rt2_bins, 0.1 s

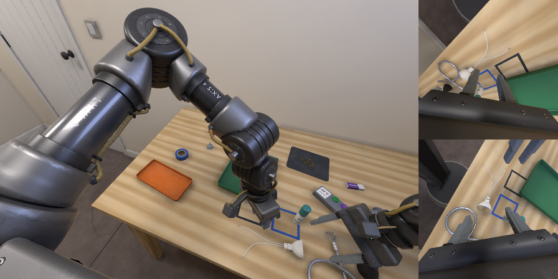R 367 -214 898, -1 50 -86, 79 54 31, 74. L 378 -51 894, 0 -25 -97, 80 59 -15, 38. Base. Camera 130 25 1381, 71 22 -67, 30 -95 0

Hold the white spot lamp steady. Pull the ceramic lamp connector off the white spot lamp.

0 128 126 121 130 143 104 83 125 116 120 127 121 102 166 128 128 128
